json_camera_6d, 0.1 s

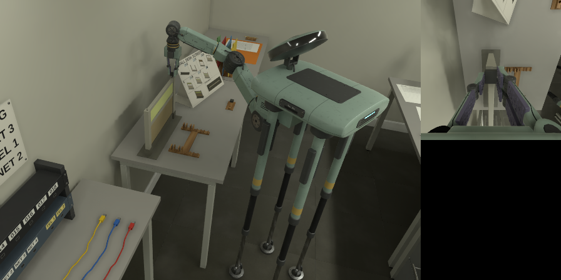R -212 -382 1975, -8 80 59, 97 20 -15, 23. Base. Camera 1188, 8 -80 -59
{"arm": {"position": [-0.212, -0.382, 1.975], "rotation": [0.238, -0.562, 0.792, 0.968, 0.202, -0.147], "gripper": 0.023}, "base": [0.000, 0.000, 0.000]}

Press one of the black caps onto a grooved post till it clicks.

{"arm": {"position": [-0.212, -0.376, 1.980], "rotation": [0.237, -0.557, 0.796, 0.969, 0.198, -0.150], "gripper": 0.013}, "base": [0.000, 0.000, 0.000]}
